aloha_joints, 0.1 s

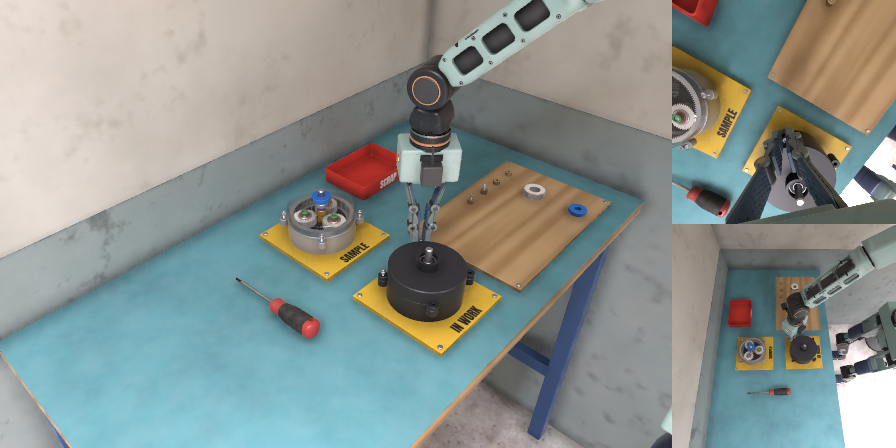R joints 8 40 15 96 -14 46 59, 553 30 945, 0 0 -100, -71 -71 0, 7. Torso joints 418. Base. Camera 83 720 1583, 56 -57 -60, -72 -70 -1
[0.136, 0.701, 0.266, 1.676, -0.240, 0.799, 1.022, 0.05, 0.418, 0.000, 0.000, 0.000]

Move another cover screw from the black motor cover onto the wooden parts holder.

[0.138, 0.695, 0.267, 1.679, -0.237, 0.800, 1.020, 0.00, 0.418, 0.000, 0.000, 0.000]
